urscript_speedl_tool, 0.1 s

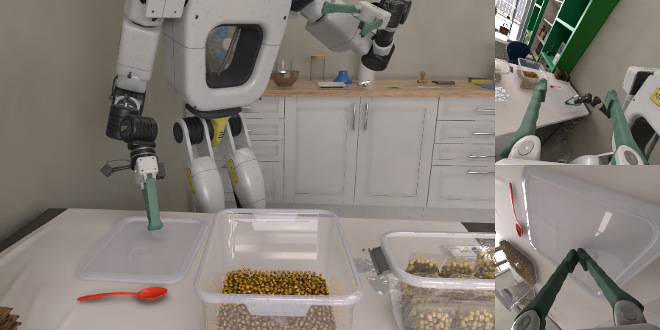R -230 451 992, 21 84 -50, -32 54 78, 0. L 266 -29 1271, -70 7 -71, -67 -42 62, 124. Camera 482, 0 29 96, 100 1 0

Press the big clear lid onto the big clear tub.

speedl(in_tool([0.001, 0.011, 0.019, 0.00, 0.00, 0.00]), a=5) # right
rq_move(255) # right
speedl(in_tool([0.000, 0.000, 0.000, 0.00, 0.00, 0.00]), a=5) # left
rq_move(0) # left
